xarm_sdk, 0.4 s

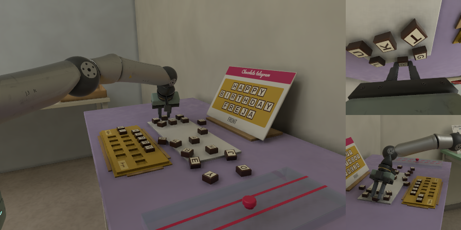R 667 555 32, 12 58 -81, -98 20 0, 27. Camera 325 -421 322, 35 90 -27, 93 -38 -4
arm.set_servo_cartesian([666.8, 555.0, 31.8, -179.9, 36.0, -101.8])
arm.set_gripper_position(208)

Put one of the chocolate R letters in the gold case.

arm.set_servo_cartesian([648.0, 542.3, 64.9, -179.9, 36.1, -100.9])
arm.set_gripper_position(184)
